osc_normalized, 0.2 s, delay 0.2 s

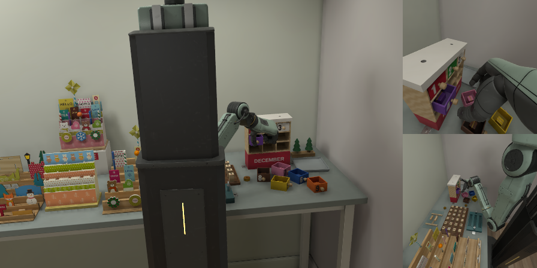R 418 -326 161, 46 -2 -89, 10 -99 8, 44, tips 20 13 149, 20 99 150, 8 53 89, -14 48 80. Base. Camera -1219 -98 781, 94 3 -33, 1 -100 -5

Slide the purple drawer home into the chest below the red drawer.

[0.035, -0.005, -0.001, 0.000, 0.000, 0.000, 0.25, 0.000, 0.000, 0.000, 0.000, 0.000, 0.000, 0.000, 0.000, 0.000, 0.000, 0.000, 0.000, 0.000, 0.000, 0.000]
